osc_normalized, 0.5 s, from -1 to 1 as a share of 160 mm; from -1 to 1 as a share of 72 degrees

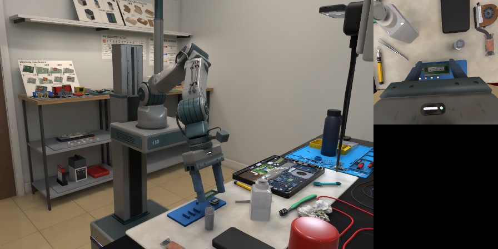R 704 -304 61, 34 0 -94, 2 -100 0, 69. Base. Camera 1150 -847 409, -69 69 -23, 70 71 2

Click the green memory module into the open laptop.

[0.102, 0.733, 0.100, -0.001, -0.079, -0.002, -0.24, 0.000, 0.000, 0.000]
